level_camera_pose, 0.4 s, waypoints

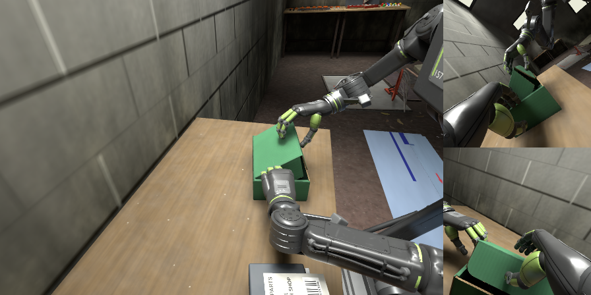R 186 406 622, -45 85 -28, -89 -45 8, 51, tips 16 13 125, 21 79 125, 4 79 126, -12 80 122, -28 81 109. L 130 483 492, 5 79 61, -8 61 -79, 36, tips 15 -21 125, 21 -72 125, 4 -72 125, -13 -73 122, -28 -75 109. Base. Camera 1356, -4 56 83, 100 6 0
R546602406455585472411455508051t500500500i500500500m500500500r500500500l500500500 L532621373505579561492561421036t500500500i500500500m500500500r500500500l500500500 B500500500

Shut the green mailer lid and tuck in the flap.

R546609406457585471410457509038t497503500 L533624373506581558492558419022i500506499m500504501
